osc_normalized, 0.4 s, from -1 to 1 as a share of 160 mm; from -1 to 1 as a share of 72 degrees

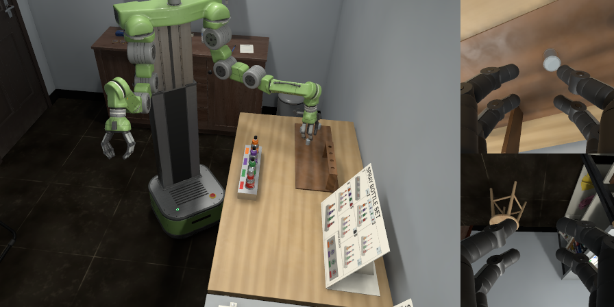R 522 -469 289, 43 -26 -87, 52 85 0, 40, tips 18 -28 146, 18 28 147, -18 28 146, -18 -28 146. L 575 475 84, 11 7 -99, -53 85 0, 38, tips 19 27 146, 18 -27 146, -18 -27 147, -18 27 147. Base. Camera 1704 -650 1254, -66 38 -65, 49 87 2

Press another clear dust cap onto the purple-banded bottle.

[0.000, 0.000, 0.000, 0.000, 0.000, 0.000, 0.36, 0.000, 0.000, 0.000, 0.000, 0.000, 0.000, 0.000, 0.000, 0.000, 0.000, 0.000, 0.000, -0.040, 0.112, -0.059, 0.000, 0.004, 0.025, 0.40, 0.000, 0.000, 0.000, 0.000, 0.000, 0.000, 0.000, 0.000, 0.000, 0.000, 0.000, 0.000, 0.000, 0.000, 0.000]
